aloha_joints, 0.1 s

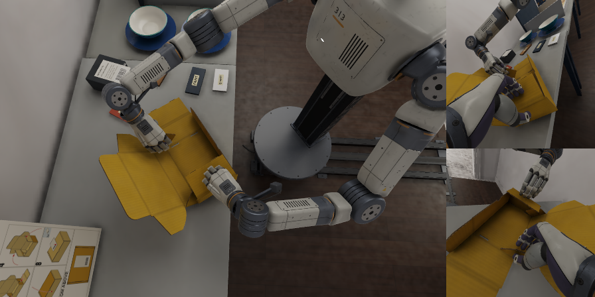R joints 63 15 -43 34 82 -93 -80, 634 -154 860, -18 -1 -98, -6 100 1, 17, tips 15 31 125, 21 64 125, 4 62 125, -13 62 122, -28 65 109. L joints 38 24 -31 83 82 -79 -58, 553 81 877, 0 -24 -97, -7 97 -24, 45, tips 15 -17 125, 21 -76 126, 4 -77 125, -12 -77 122, -27 -79 109. Torso joints 709. Base. Camera 662 229 1728, -19 -26 -95, -83 55 1
[0.657, 0.422, -0.546, 1.456, 1.425, -1.380, -1.004, 0.47, 0.015, -0.017, 0.125, 0.021, -0.076, 0.126, 0.004, -0.077, 0.125, -0.012, -0.077, 0.122, -0.027, -0.079, 0.109, 1.107, 0.253, -0.755, 0.598, 1.437, -1.622, -1.396, 0.17, 0.015, 0.031, 0.125, 0.021, 0.064, 0.125, 0.004, 0.062, 0.125, -0.013, 0.062, 0.122, -0.028, 0.065, 0.109, 0.709, 0.000, 0.000, 0.000]

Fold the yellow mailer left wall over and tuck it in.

[0.657, 0.420, -0.553, 1.443, 1.415, -1.379, -1.008, 0.47, 0.015, -0.017, 0.125, 0.021, -0.075, 0.126, 0.004, -0.078, 0.127, -0.013, -0.078, 0.121, -0.027, -0.079, 0.109, 1.098, 0.248, -0.758, 0.585, 1.428, -1.607, -1.404, 0.09, 0.015, 0.036, 0.125, 0.021, 0.060, 0.125, 0.004, 0.057, 0.125, -0.013, 0.057, 0.122, -0.028, 0.059, 0.109, 0.709, 0.000, 0.000, 0.000]
